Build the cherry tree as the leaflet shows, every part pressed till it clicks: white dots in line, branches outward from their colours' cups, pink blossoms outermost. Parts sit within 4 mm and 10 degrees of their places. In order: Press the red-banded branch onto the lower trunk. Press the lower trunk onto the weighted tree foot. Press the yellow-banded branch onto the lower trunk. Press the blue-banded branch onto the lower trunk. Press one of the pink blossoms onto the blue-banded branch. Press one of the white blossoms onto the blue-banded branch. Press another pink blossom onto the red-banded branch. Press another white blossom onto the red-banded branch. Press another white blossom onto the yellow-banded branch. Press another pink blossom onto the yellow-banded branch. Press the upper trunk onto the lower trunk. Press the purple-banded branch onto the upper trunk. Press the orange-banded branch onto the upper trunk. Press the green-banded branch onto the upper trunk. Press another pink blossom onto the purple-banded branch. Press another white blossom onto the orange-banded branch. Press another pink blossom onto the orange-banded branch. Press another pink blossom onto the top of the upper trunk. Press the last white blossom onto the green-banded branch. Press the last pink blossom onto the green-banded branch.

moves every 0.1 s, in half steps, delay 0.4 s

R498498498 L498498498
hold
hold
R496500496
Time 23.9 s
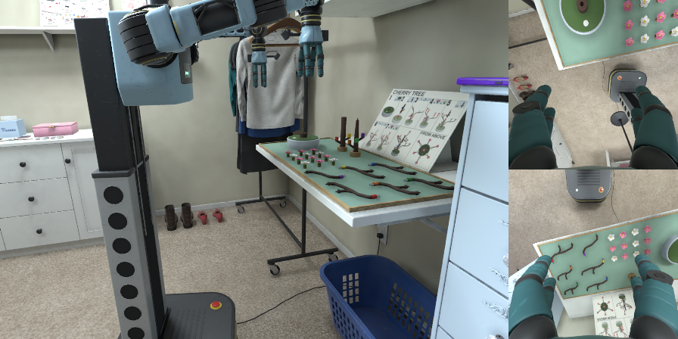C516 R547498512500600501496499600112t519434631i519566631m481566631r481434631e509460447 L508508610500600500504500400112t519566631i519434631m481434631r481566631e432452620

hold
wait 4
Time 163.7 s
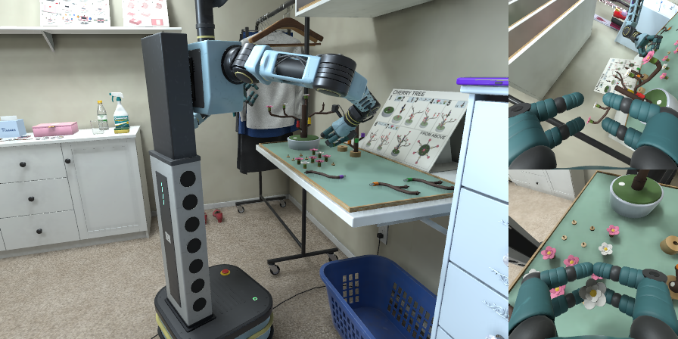C516 R572559554457571556579500561000t519494608i519507608m481512610r481488610e554500462 L507516644587483453494589455020t519518609i519482609m481482609r481519609e412554616

R502410588
R500414590
R500420594
R500424598
R499436604
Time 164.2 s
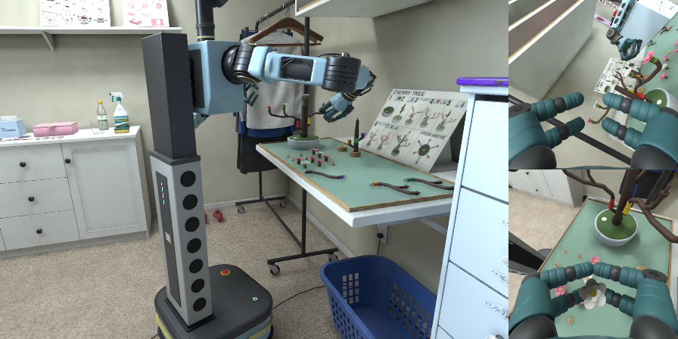C516 R574539572457571556579500561000t519494608i519507608m481512610r481488610e561499474 L507516644587483453494589455020t519518609i519482609m481482609r481519609e412554616

R499448610
R497468608
R498486600500502500500e508486598
R497510574
R498524544
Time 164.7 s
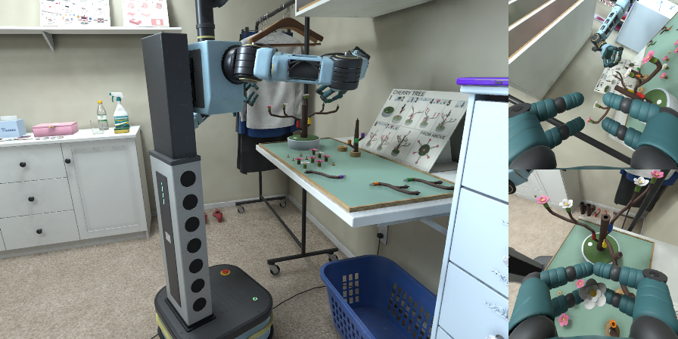C516 R574524594457571556579500561000t519494608i519507608m481512610r481488610e568498494 L507516644587483454494589455020t519518609i519482609m481482609r481519609e412554616

R499524518
hold
hold
R498500498 L498498498
hold
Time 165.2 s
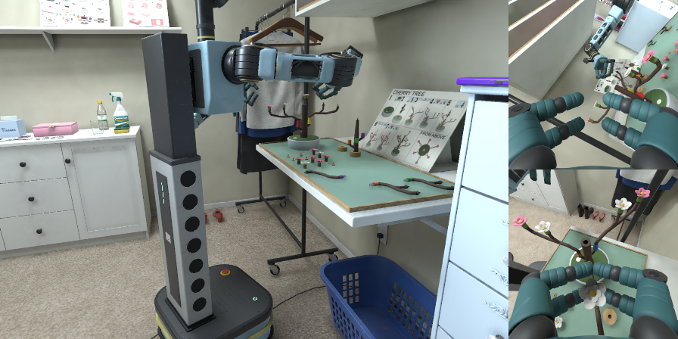C516 R574525609457571556579501561000t519494608i519507608m481512610r481488610e569497508 L506516644587483453494589455020t519518609i519482609m481482609r481519609e412555616

hold
R498500496
R498502494
R498506494
R498508496
R498510498
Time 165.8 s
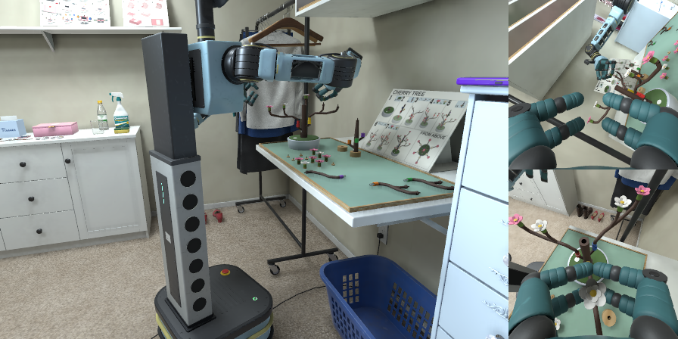C516 R574526609457571556579500561000t519494608i519507608m481512610r481488610e569497508 L506516644587483453494589455020t519518609i519482609m481482609r481519609e412554616

R498510498
hold
hold
R498500498
hold
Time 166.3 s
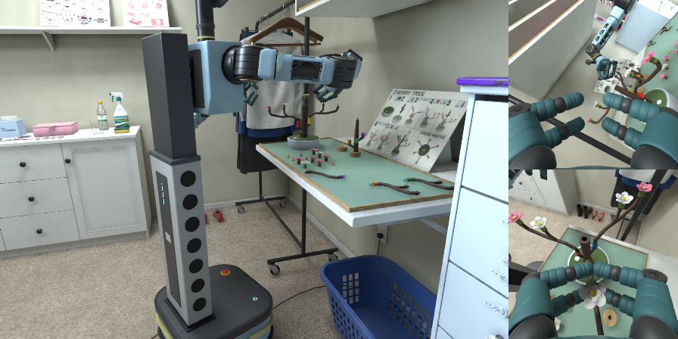C516 R574528609457571556579500561000t519494608i519507608m481512610r481488610e568498507 L506516644587483453494589455020t519518609i519482609m481482609r481519609e412554616

Ri500499499
Rt500500499
R498500498t500498500i500502500m500498498r500502498
R498502498t500493501i500506501m500501499r500499499
R507504488t500491501i500508501m500504499r500496499
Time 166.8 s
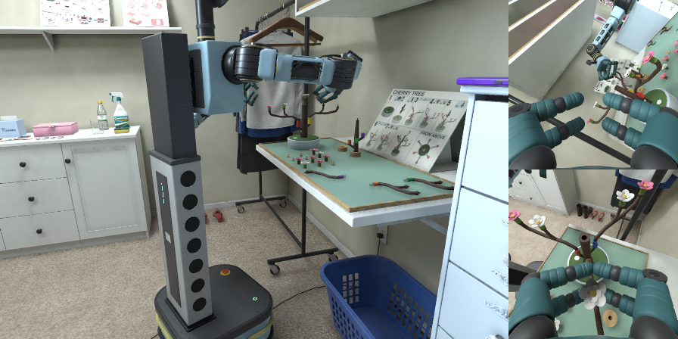C516 R574528609457571556579500561000t519494608i519507608m481512610r481488610e568498507 L506516644587483453494589455020t519518609i519482609m481482609r481519609e412554616

R513504479m500504499r500496499
R519504471i500505500m500504499
R519504471502500502500m500502500
R513508479
R507512488
R500518496
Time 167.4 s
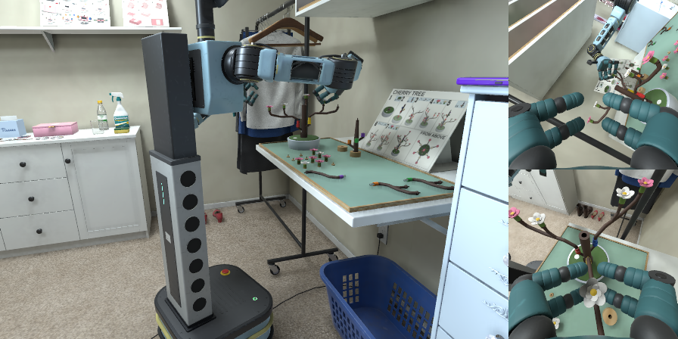C516 R575529607457571556579500561013t519485609i519514609m481515609r481485609e568499505 L506516644587483453494589455020t519518609i519482609m481482609r481519609e412554616

R498520500m500499500
R498520498
R500516498
R500502498
R500490500i500499502
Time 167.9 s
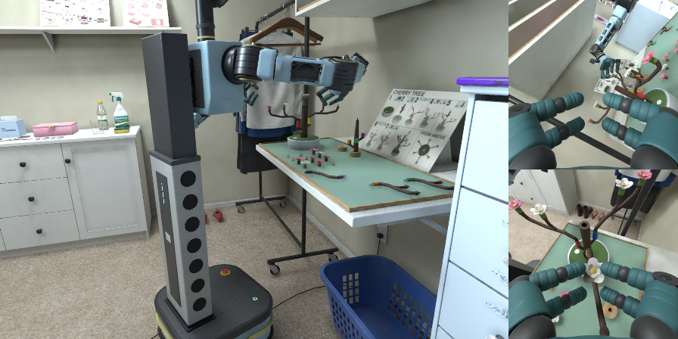C516 R578530604456569557579500561016t519484609i519516608m481516609r481484609e568500504 L506516644587482453494589455020t519518609i519482609m481482609r481519609e412554616

R491488512
R481488523t500499501
R473492527
R475494525i500500499
R483490515
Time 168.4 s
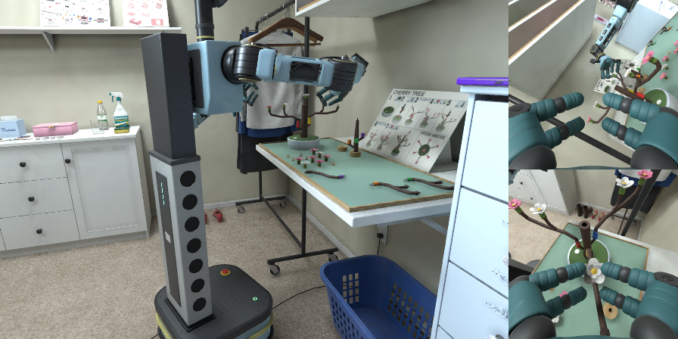C516 R578530604456570557579500561016t519484609i519516609m481516609r481484609e568500504 L507516644587483453494589455020t519518609i519482609m481482609r481519609e412555616

R492486508
Rt500501500
R498490498
hold
hold
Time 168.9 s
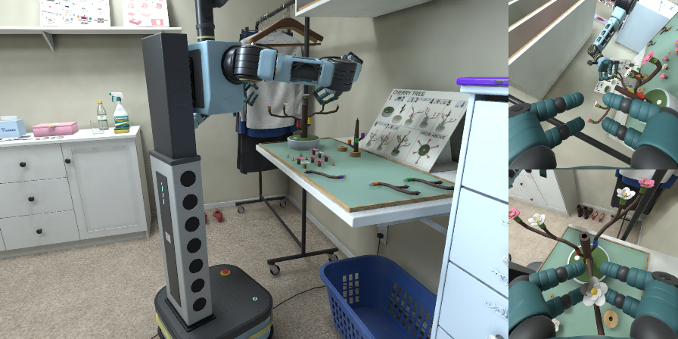C516 R574529609456570557579500561016t519484609i519516609m481516609r481484609e568500507 L506516644587483453494589455020t519518609i519482609m481482609r481519609e412554616

Rr500501499
Rr500502499
Rm500499498
R498496498t500497500i500503501m500502498r500499499
R498504498
R498510498m500502498
R500510494i500501500m500501498r500499499
R507508488e500494494
R515504477m500500501
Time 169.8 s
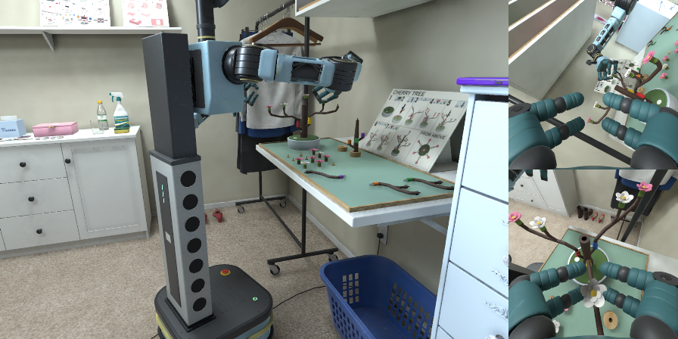C516 R574528609456569557579500561019t519483609i519517609m481518609r481482610e568500507 L507516644587483453494589455020t519518609i519482609m481482609r481519609e412554616

R519498469
R516476463
R508460458500502498500
R485466435500504496500
R464494408500508496500
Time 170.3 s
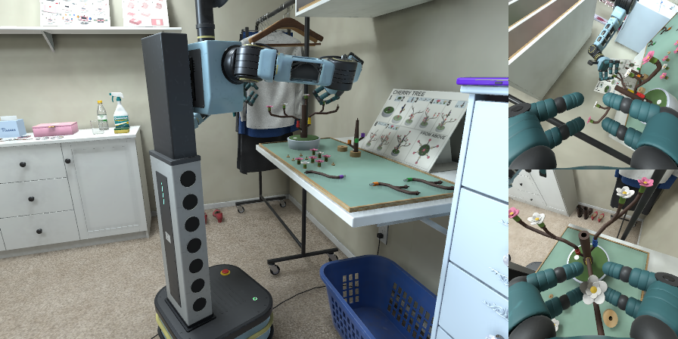C516 R576529606456570557579500561021t519482609i519518609m481519609r481482609e568499505 L506516644587483453494589455020t519518609i519482609m481482609r481519609e412554616

R452532400500510496500
R450566408500510498500
R457598432500508500500
R464618456500506502500
R473628479498506504500e485526475
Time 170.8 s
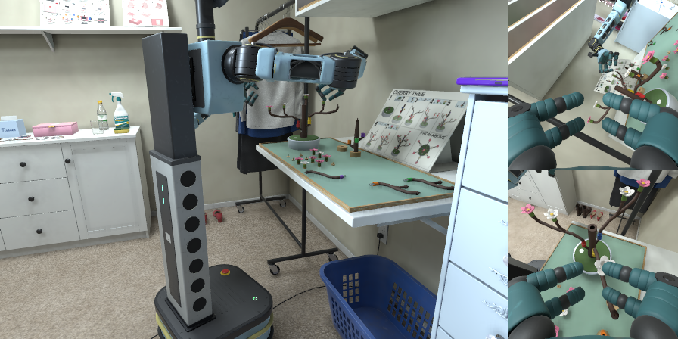C516 R573526591461571559582497557021t519482609i519518609m481519609r481481609e567498488 L506516644587482453494589455020t519518609i519482609m481482609r481519609e412554616

R478630491
R484626497498504502500
R486616501500504502500
R490594502500504502500
R492572502
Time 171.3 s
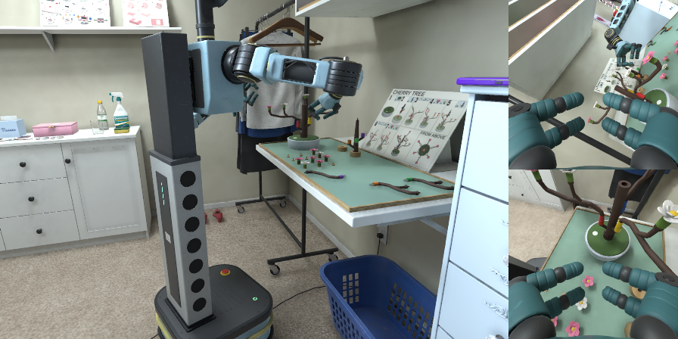C516 R566548582464571561585498552021t519482609i519518609m481519609r481481609e562504477 L507516644587483453494589455020t519518609i519482609m481482609r481519609e412554616

R494542500
hold
R498504500500502498500
hold
hold
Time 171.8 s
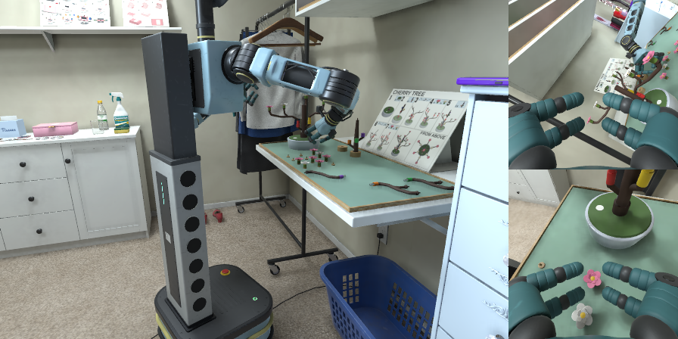C516 R564570583464570561586500551021t519482609i519518609m481519609r481481609e561511479 L507516644587483453494589455020t519518609i519482609m481482609r481519609e412554616

R496510502498500500500
R496522504
R496532504
R496536504500502500500
R492532508
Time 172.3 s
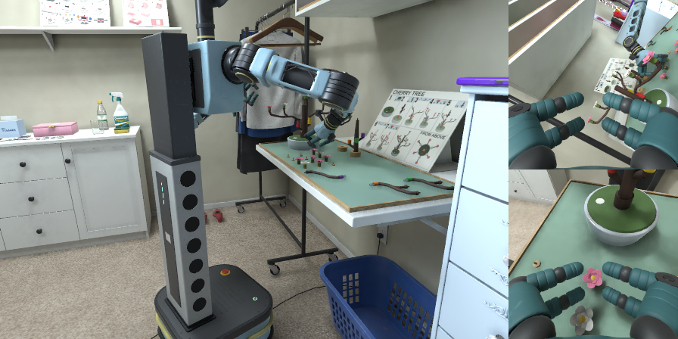C516 R564571583465571562587500550021t519482609i519518609m481519609r481481609e561511479 L506516644587483453494589455020t519518609i519482609m481482609r481519609e412554616

R489524514
R485514519500500500500
R483506523
R489500518
R494498510
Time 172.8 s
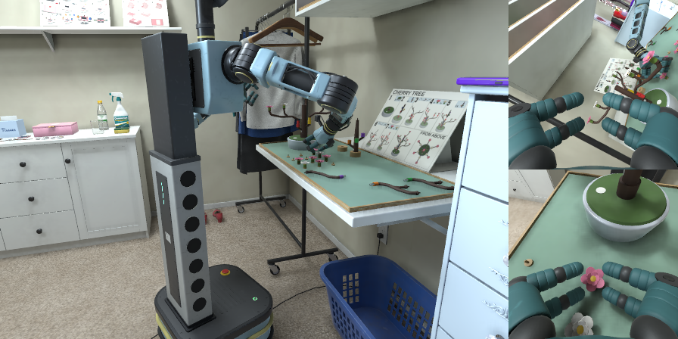C516 R563578585465571561587500549021t519482609i519518609m481519609r481481609e561514482 L506516644587483453494589455020t519518609i519482609m481482609r481519609e412554616

hold
hold
hold
Rt500505500i500495500m500495500r500505501
hold
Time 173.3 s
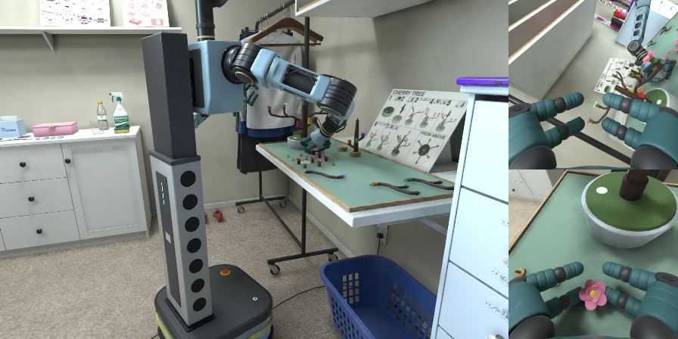C516 R561579588465571561587500550021t519482609i519518609m481519609r481481609e561515485 L506516644587483453494589455020t519518609i519482609m481482609r481519609e412554616

Rt500505500i500495500m500495500r500505500
Rt500505500i500495500m500495500r500505500
Rt500505500i500495500m500495500r500505500
Rt500505500i500495500m500495500r500505500
Rt500505500i500495500m500500499r500500499
Rt500505500i500495500m500501499
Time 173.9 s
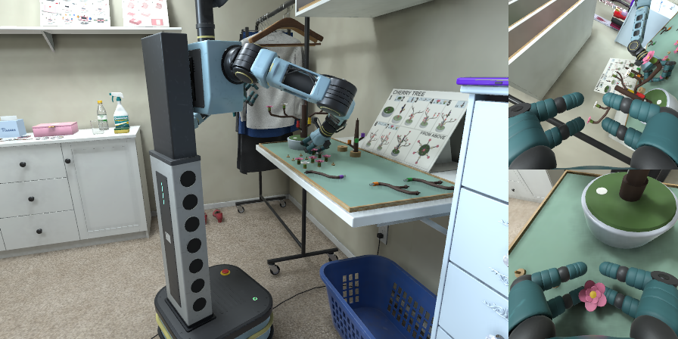C516 R561579588465571561587500550010t519487609i519513609m481514609r481487609e561515484 L506516644587483453494589455020t519518609i519482609m481482609r481519609e412554616

R498500500t500501499i500499499m500498498r500503498
Rt500501498i500498497m500494497r500506497
Rt500500498i500499498m500495498r500505498
Ri500498498m500495497r500505497
R498486498m500495498e506488500
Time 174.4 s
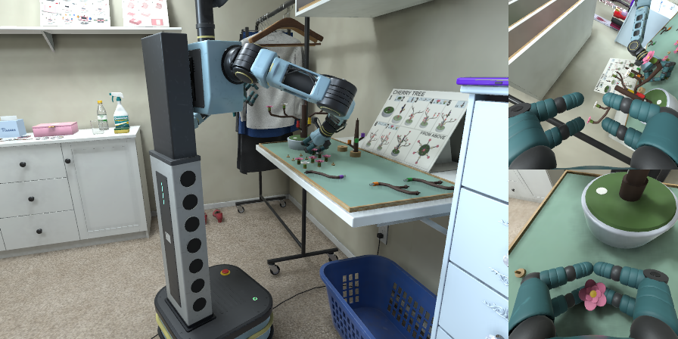C516 R561579588465571561587500550000t519494610i519507610m481513609r481487610e561515484 L506516644587483453494589455020t519518609i519482609m481482609r481519609e412554616

R498460498i500499499m500496498r500504498
R502428496
R506400490
R513384485500500498500
R517376481
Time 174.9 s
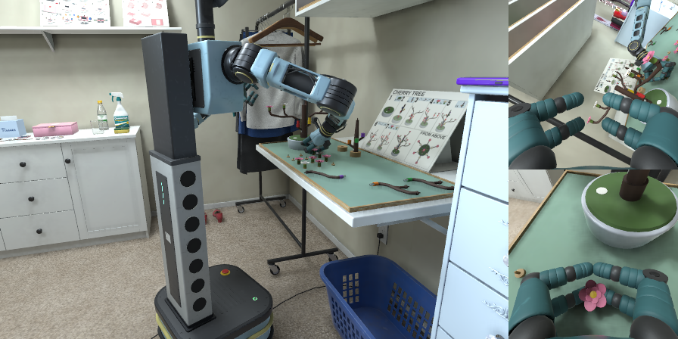C516 R561578588465571561587500550000t519493608i519507608m481512609r481488610e562514484 L506516644587483453494589455020t519518609i519482609m481482609r481519609e412555616

R523374481500500498500
R529376485
R536378494500502500500e506458496
R546382504
R557390519
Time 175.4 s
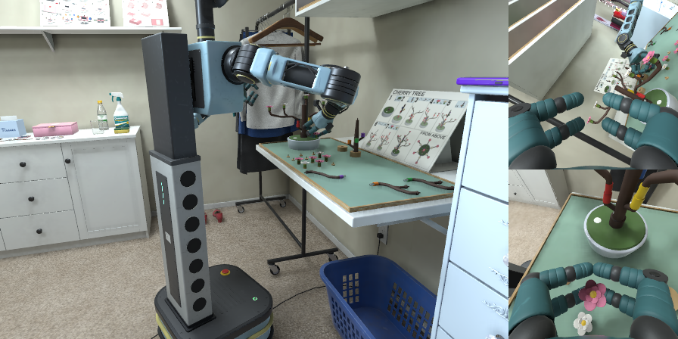C516 R564556586466571562587499549000t519493608i519507608m481512609r481488610e562505478 L506516644587483453494589455020t519518609i519482609m481482609r481519609e412555616

R564402537
R572424553500498500500
R573454563500498502500
R564486557
R542514542
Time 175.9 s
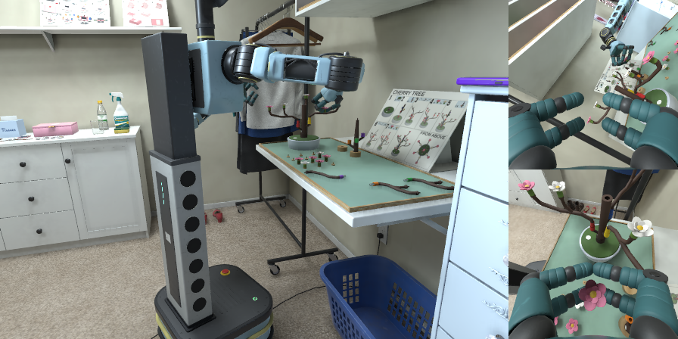C516 R573531586467571562588499548000t519493608i519507608m481512609r481488610e565498482 L506516644587483453494589455020t519518609i519482609m481482609r481519609e412554616

R521526521
R508520506500500498500
hold
R498502500
hold
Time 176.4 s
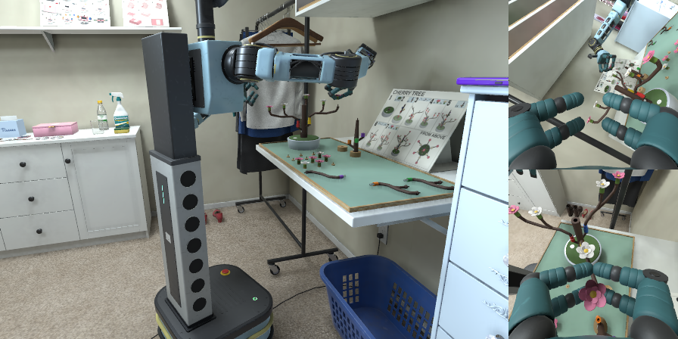C516 R587525597465571561587500550000t519493608i519507608m481512609r481488610e568497498 L507516644587483454494589455020t519518609i519482609m481482609r481519609e412554616

hold
hold
hold
R498502496
R496506496
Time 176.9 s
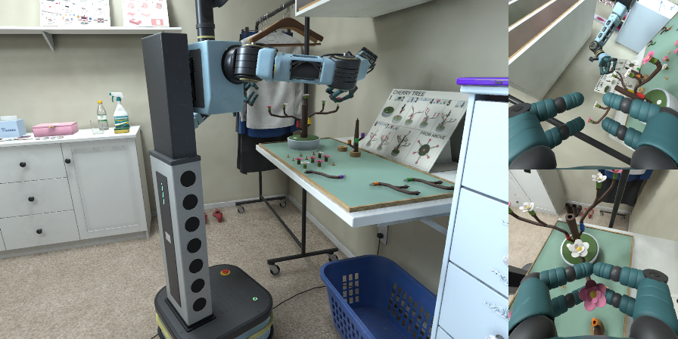C516 R587527598465571561587500550000t519493608i519507608m481512609r481488610e568498499 L506516644587483453494589455020t519518609i519482609m481482609r481519609e412554616

R496510496500500502500
R496512498
R498512498
R498510500
hold
hold
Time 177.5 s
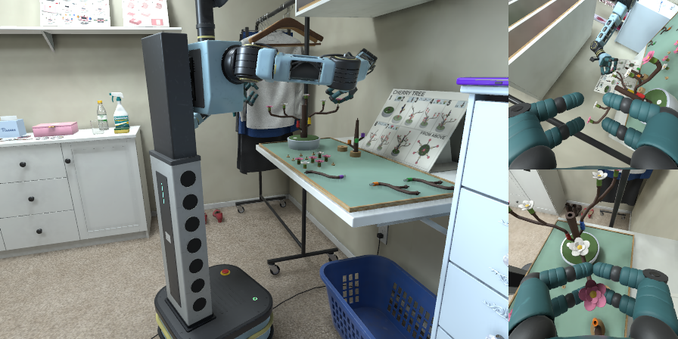C516 R587528597465571561587501550000t519493608i519507608m481512609r481488610e568499498 L506516644587483453494589455020t519518609i519482609m481482609r481519609e412554616

R498500498
hold
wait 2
R498500498t500499500i500501500m500497498r500503498
R498502496t500496501i500504501m500500499r500500499
R505504486t500492501i500507501m500503500r500497499
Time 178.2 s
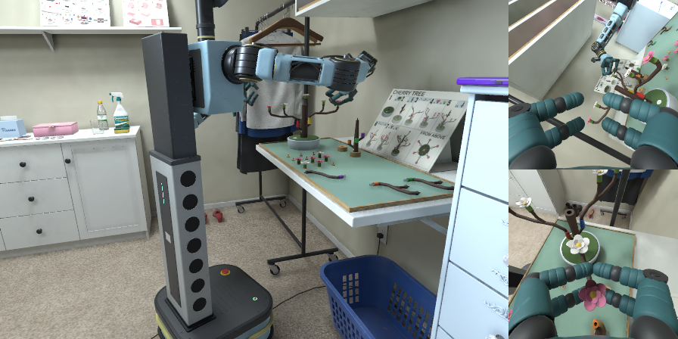C516 R587530598464571561587501550000t519493608i519507608m481512609r481488610e568499498 L506516644587483453494589455020t519518609i519482609m481482609r481519609e412554616

R511504476t500492501i500508501m500504500r500496499
R515502469502500498500r500496499e501494484
R515502467r500498500
R511506476
R505512488
R500518496
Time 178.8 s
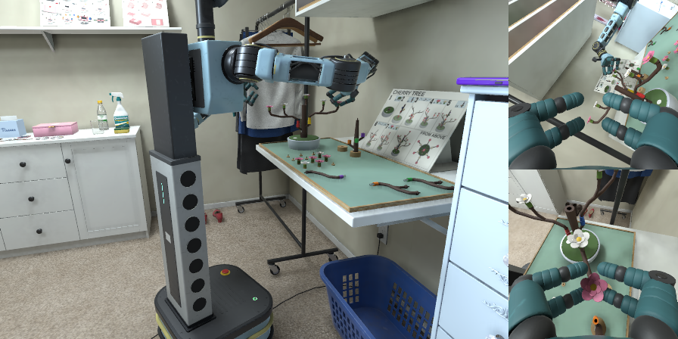C516 R589531595465571561587500550013t519485609i519515609m481515610r481485609e568499496 L506516644587483453494589455020t519518609i519482609m481482609r481519609e412554616

R498520498
R498520498
R500516500
R500500500
R498488502
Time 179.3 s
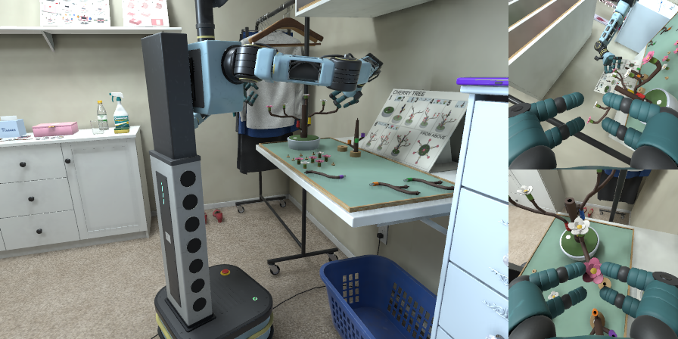C516 R590532592465570562587499550015t519484609i519516609m481516610r481484609e568500494 L506516644587482453494589455020t519518609i519482609m481482609r481519609e412554616

R491486514
R485488525t500499501i500500501
R479492531
R479494527
R485490517
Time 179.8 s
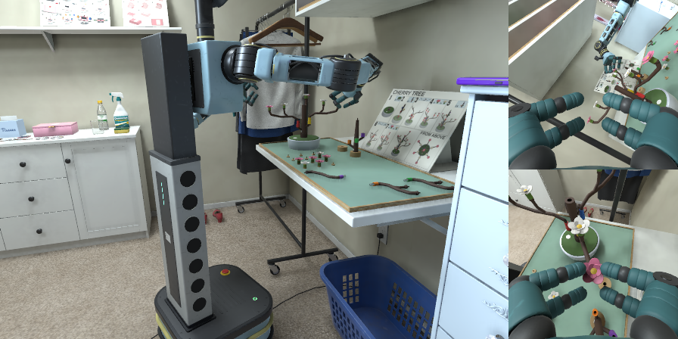C516 R590531593465570562587500550016t519484609i519516609m481516610r481484609e568499495 L507516644587483453494589455020t519518609i519482609m481482609r481519609e412554616

R492486508
R496486502t500501500
hold
hold
Rm500499499r500501499
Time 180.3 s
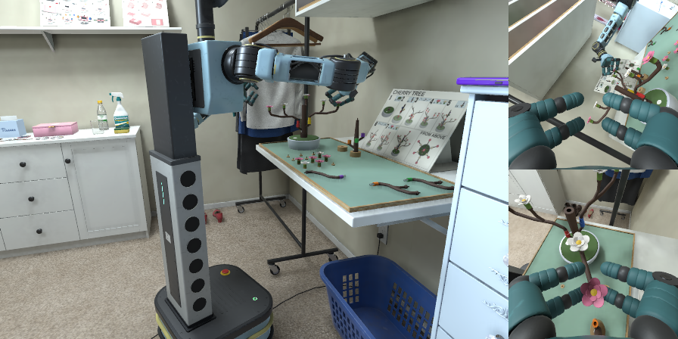C516 R587530597465571562587500550016t519484610i519516609m481516610r481484609e568499498 L506516644587483453494589455020t519518609i519482609m481482609r481519609e412554616

hold
R498496498m500499498
hold
R498498498t500494500i500505500m500504498r500496499
R498504498t500490500i500509500m500510498r500490498
R498512498m500511498r500489498
R500512494i500506500m500509499r500491499
R505508488m500503501r500497501
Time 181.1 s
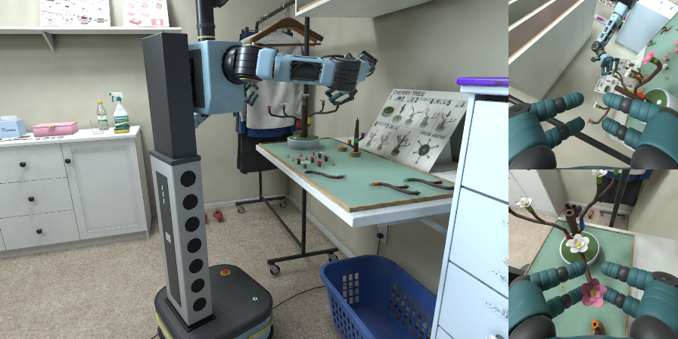C516 R587529598465570562587500550016t519484610i519516609m481517610r481483610e568499498 L507516644587483453494589455020t519518609i519482609m481482609r481519609e412554616

R511502476m500502501r500499501
R515496467m500501501r500499501
R515478467502502500500m500501501
R511462470504504500500
R507464476512512499500
